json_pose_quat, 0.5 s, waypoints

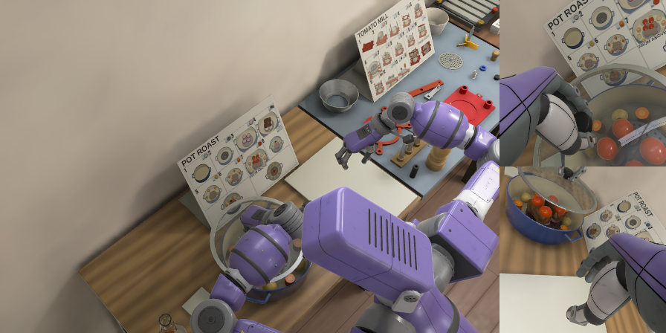R 391 -388 931, 0 0 -100, 67 74 0, 44, tips 15 17 125, 23 76 126, 6 76 125, -10 40 66. L 490 -40 922, 1 0 -100, -100 6 -1, 19, tips 15 -27 124, 24 -60 125, 6 -61 125, -10 -43 56. Base. Camera 86 533 2196, 35 -47 -81, -81 -59 -1
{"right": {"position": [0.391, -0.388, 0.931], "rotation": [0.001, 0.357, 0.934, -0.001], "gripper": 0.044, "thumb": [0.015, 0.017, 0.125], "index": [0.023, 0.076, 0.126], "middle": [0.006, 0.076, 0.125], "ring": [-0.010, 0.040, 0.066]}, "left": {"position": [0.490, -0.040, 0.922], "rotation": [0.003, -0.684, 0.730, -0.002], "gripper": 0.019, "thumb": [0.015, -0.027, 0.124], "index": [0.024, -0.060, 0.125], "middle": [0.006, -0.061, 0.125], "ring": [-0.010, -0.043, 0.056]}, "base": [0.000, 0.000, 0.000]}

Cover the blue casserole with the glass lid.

{"right": {"position": [0.390, -0.388, 0.932], "rotation": [-0.001, 0.352, 0.936, -0.001], "index": [0.024, 0.076, 0.126], "ring": [-0.010, 0.040, 0.065]}, "left": {"position": [0.468, -0.057, 0.900], "rotation": [0.001, -0.665, 0.747, -0.002], "gripper": 0.005, "thumb": [0.017, -0.049, 0.117], "index": [0.022, -0.049, 0.121], "middle": [0.006, -0.052, 0.120]}}
